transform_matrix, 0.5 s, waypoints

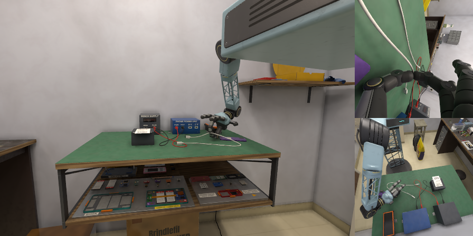R 705 -114 874, -29 85 -43, -23 38 90, 0, tips 0 -13 158, 30 102 173, 0 6 162, -30 102 173. Camera -81 423 1076, 92 -38 -12, -38 -92 1
matrix: -0.930 -0.227 -0.288 0.705 -0.357 0.379 0.854 -0.114 -0.084 0.897 -0.434 0.874; gripper: 0.000; thumb: 0.000 -0.013 0.158; index: 0.030 0.102 0.173; middle: 0.000 0.006 0.162; ring: -0.030 0.102 0.173

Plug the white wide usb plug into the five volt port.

matrix: -0.901 -0.375 -0.218 0.702 -0.404 0.545 0.735 -0.121 -0.157 0.750 -0.642 0.870; thumb: 0.000 -0.010 0.156; index: 0.030 0.101 0.174; middle: 0.000 -0.001 0.158
